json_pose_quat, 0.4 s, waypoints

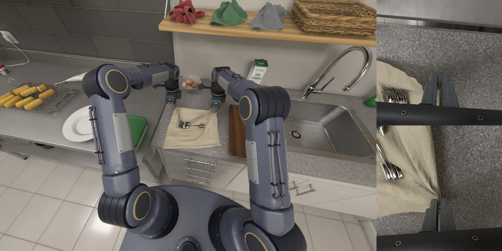R 594 -22 61, 0 0 -100, 100 1 0, 4. L 582 206 57, 0 -1 -100, 100 1 0, 6. Base. Head 11 54. Camera 46 16 636, 58 12 -81, 20 -98 0
{"right": {"position": [0.594, -0.022, 0.061], "rotation": [0.001, -0.705, -0.709, 0.002], "gripper": 0.004}, "left": {"position": [0.582, 0.206, 0.057], "rotation": [0.002, 0.705, 0.709, -0.002], "gripper": 0.006}, "base": [0.000, 0.000, 0.000], "head": [0.199, 0.937]}

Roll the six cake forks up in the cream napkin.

{"right": {"position": [0.611, -0.024, 0.028], "rotation": [-0.001, -0.705, -0.709, 0.002], "gripper": 0.005}, "left": {"position": [0.596, 0.207, 0.028], "rotation": [0.002, 0.705, 0.710, 0.000]}}
